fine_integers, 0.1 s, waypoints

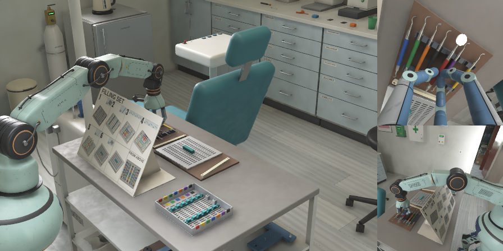R 657 173 51, 0 0 -100, 100 1 0, 3, tips 0 -12 145, 7 5 143, -7 5 143. Base. Camera -466 -1467 1015, 56 70 -44, 77 -63 -3
65703,17319,5060,22110,22310,-71,348,0,-1246,14520,653,524,14302,-661,517,14300,0,0,0

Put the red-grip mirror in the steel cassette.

65658,16819,5560,22010,22408,-66,0,0,-681,14262,311,157,14064,-316,150,14061,3,-59,0
